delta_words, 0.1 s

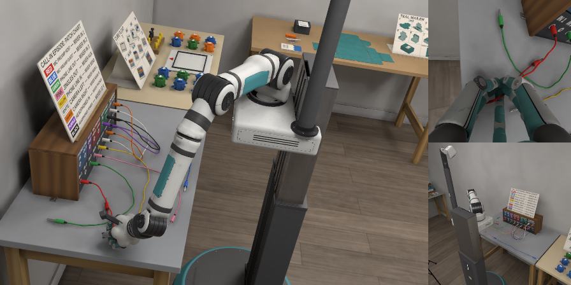R -184 1133 1116, -53 71 47, 79 22 57, 7, tips 0 -12 147, 12 -4 147, 7 9 147, -7 9 147, -12 -4 147. Camera 1169, 7 55 83, 99 -13 0

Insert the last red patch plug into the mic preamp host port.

R left 1 down 1 near 4 tipaway 0 close 7t500501500i499500500m497498498r501498499l501501499
